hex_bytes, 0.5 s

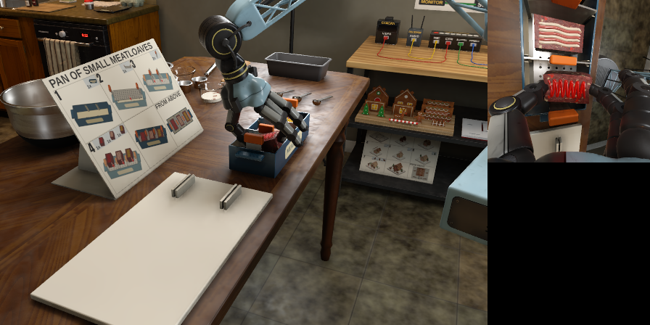R 49 479 1048, 37 92 13, 88 -30 -37, 66, tips 0 -47 176, 30 95 176, 0 42 178, -30 95 176. Camera 562, 0 46 89, 100 0 0

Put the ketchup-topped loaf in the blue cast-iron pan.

7C1835912A0E80F88E5358006EB80980093372D800927809800931732
